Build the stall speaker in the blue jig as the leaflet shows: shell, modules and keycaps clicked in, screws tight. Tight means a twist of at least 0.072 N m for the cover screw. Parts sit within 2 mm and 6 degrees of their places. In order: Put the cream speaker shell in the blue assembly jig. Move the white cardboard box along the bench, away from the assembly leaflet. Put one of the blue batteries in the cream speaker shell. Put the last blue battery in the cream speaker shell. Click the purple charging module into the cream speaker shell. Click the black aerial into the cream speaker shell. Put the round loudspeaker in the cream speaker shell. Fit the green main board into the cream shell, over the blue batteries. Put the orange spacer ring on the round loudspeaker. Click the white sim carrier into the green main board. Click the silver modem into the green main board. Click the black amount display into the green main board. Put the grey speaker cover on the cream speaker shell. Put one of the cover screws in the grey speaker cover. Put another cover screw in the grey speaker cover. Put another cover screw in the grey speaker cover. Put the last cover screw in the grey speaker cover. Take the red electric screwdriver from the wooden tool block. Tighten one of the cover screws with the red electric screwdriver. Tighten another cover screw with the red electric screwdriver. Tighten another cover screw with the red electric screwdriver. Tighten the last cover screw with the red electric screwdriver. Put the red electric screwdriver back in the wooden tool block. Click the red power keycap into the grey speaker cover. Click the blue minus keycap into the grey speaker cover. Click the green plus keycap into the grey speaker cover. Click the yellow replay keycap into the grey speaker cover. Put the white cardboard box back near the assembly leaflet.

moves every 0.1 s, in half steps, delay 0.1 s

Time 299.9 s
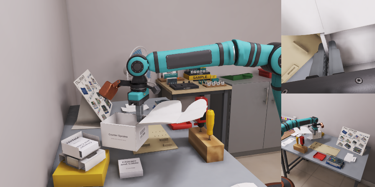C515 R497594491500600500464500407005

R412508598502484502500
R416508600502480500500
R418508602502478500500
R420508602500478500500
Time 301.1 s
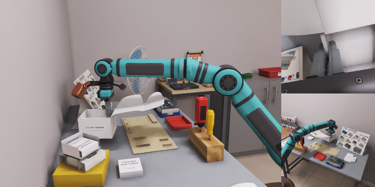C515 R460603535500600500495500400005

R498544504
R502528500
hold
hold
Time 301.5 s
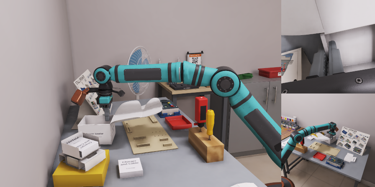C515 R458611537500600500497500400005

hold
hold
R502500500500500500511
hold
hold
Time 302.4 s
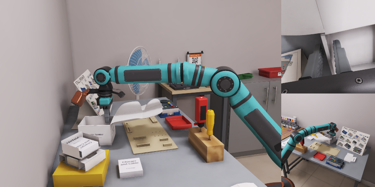C515 R458611537500600500497500400019

R502402498502500500540
R504392498502500500540
R504402498500500500540
R504428498500500500536
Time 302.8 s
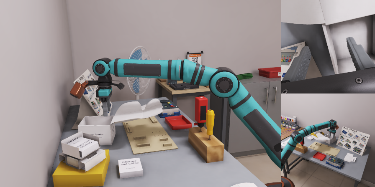C515 R458597537500600500497500400085

R502458498
hold
R502490498
hold
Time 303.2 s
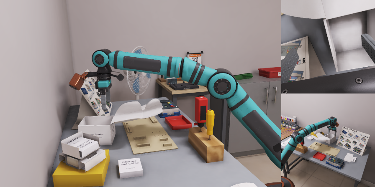C515 R458590537500600500497500400110

hold
hold
hold
hold
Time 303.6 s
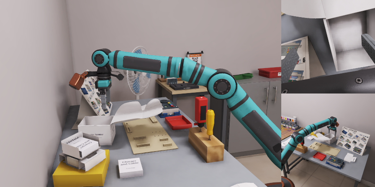C515 R458590537500600500497500400110

hold
hold
R504496498
hold
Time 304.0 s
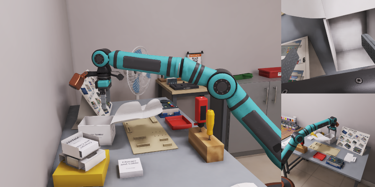C515 R458590537500600500497500400110

hold
hold
R502496498
hold
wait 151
done
